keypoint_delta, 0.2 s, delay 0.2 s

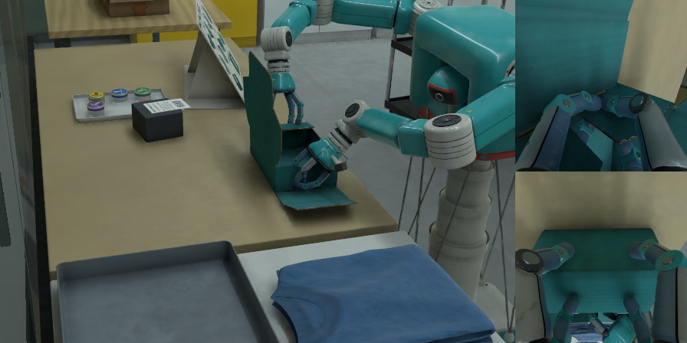R 82 743 1775, 9 93 -37, 84 -27 -47, 78, tips 0 -45 123, 45 0 123, 0 47 123, -46 0 123. L 114 803 1544, -68 71 -16, -32 -49 -81, 4, tips 0 9 121, 8 0 121, 0 -8 120, -8 0 121. Base. Camera 1629, 1 45 89, 100 -2 0

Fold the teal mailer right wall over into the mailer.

R508517464490499549484529546t500500500i501500500m500500500r501500500 L504517502495493498491490491t500494496i490497495m500509495r510500494 B500500500
